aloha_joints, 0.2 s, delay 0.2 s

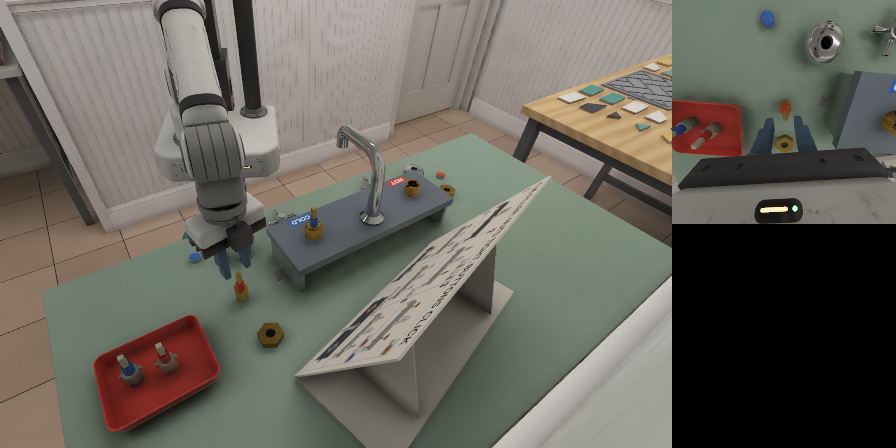R joints -12 37 83 0 60 -23, 659 124 918, 0 0 -100, -57 82 -1, 28. Torso joints 421. Camera 1096 201 1414, -72 15 -68, 16 99 5
[-0.205, 0.639, 1.443, -0.005, 1.055, -0.402, 0.26, 0.421]

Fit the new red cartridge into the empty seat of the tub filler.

[-0.209, 0.678, 1.473, -0.005, 0.987, -0.620, 0.25, 0.421]
